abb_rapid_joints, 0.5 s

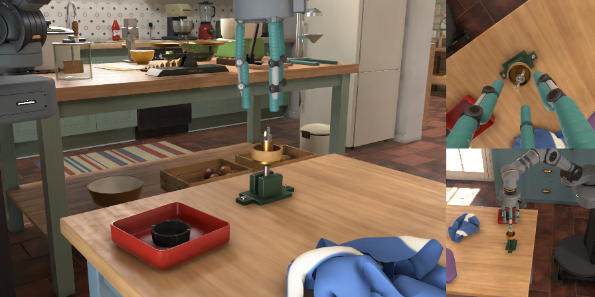R joints -25 -10 40 64 -25 86 12, 584 332 180, 4 4 -100, 4 100 4, 55. Torso joints 705. Base. Camera 1077 -346 314, -64 73 -26, 75 66 0
MoveAbsJ [-24.7,-10.0,40.3,63.7,-24.8,86.5,11.8], vmax, fine, tool0;
g_MoveTo 55.2;
Set_torso [704.6];
Set_base [0.0,0.0,0.0];

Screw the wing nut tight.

MoveAbsJ [-20.9,-15.7,13.8,99.6,-13.9,51.9,25.8], vmax, fine, tool0;
g_MoveTo 121.9;
Set_base [0.1,0.0,0.0];
